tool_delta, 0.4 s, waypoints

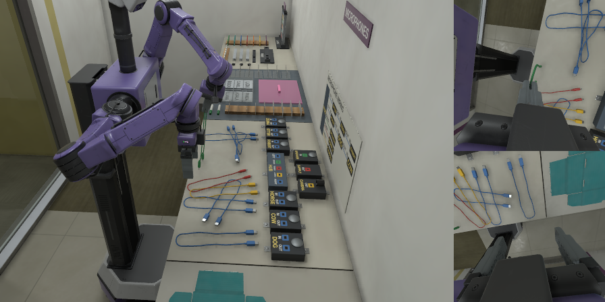R -109 621 891, 0 100 0, -6 0 -100, 94. L -88 657 1343, -30 91 29, 95 32 -3, 3. Base. Camera 951, 0 54 84, 100 0 0

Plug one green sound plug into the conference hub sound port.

R501500500500500500500 L474663563488491499497 B500500500
